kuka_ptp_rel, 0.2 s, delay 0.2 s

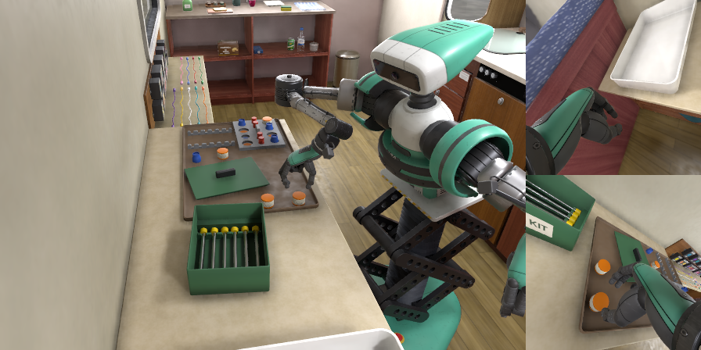R joints 104 39 -89 137 61 -113 123, 408 -96 73, 0 0 -100, 84 -54 0, 49, tips 15 15 124, 24 79 126, 6 79 125, -10 40 66, -22 39 60. L joints -30 57 90 126 68 -105 30, 308 550 204, 0 0 -100, -78 -63 0, 4, tips 15 -33 124, 16 -61 125, 6 -43 74, -10 -40 66, -21 -39 60. Torso joints 155. Base. Camera 870 850 779, -29 -79 -54, -94 34 0

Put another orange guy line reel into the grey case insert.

R: PTP_REL {A1 0.04, A2 -0.15, A3 -0.05, A4 -0.07, A5 0.05, A6 -0.03, A7 0.08}
L: PTP_REL {A1 -0.01, A2 -0.07, A3 -0.04, A4 -0.08, A5 -0.03, A6 0.09, A7 -0.10}
L: GRIP(4.1)
